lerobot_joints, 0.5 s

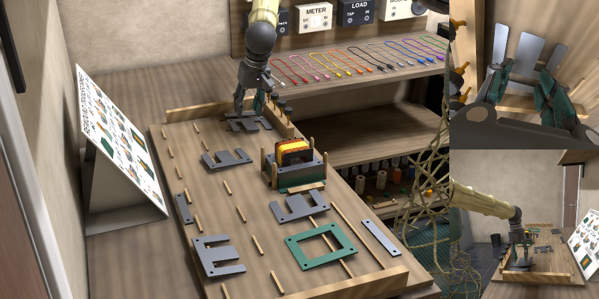R joints 121 63 44 119 82 75 -22, 641 -407 78, 8 -22 -97, 96 -24 13, 47. Torso joints 622. Camera 1353 738 728, -41 -76 -51, -86 50 -5
{"j1.pos": 121.1, "j2.pos": 62.8, "j3.pos": 43.9, "j4.pos": 118.7, "j5.pos": 82.1, "j6.pos": 75.0, "j7.pos": -22.0, "grip.pos": 42, "t1.pos": 621.8}

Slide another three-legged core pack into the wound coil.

{"j1.pos": 119.0, "j2.pos": 62.0, "j3.pos": 43.0, "j4.pos": 118.0, "j5.pos": 80.8, "j6.pos": 73.0, "j7.pos": -21.1, "grip.pos": 42, "t1.pos": 621.8}
